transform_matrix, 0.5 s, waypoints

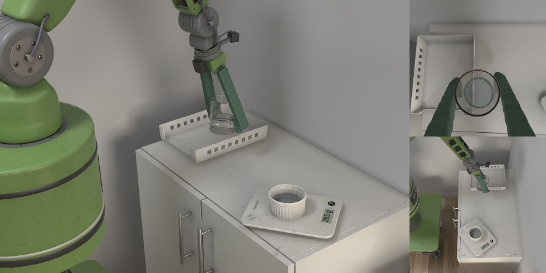R 660 88 118, 29 4 -96, 15 -99 0, 81. Camera -334 -1283 937, 49 74 -46, 82 -57 -3
matrix: 0.945 0.147 0.292 0.660 0.141 -0.989 0.042 0.088 0.295 0.002 -0.955 0.118; gripper: 0.081

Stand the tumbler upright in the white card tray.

matrix: 0.860 0.294 0.418 0.701 0.264 -0.956 0.129 0.194 0.437 -0.001 -0.899 0.109; gripper: 0.063
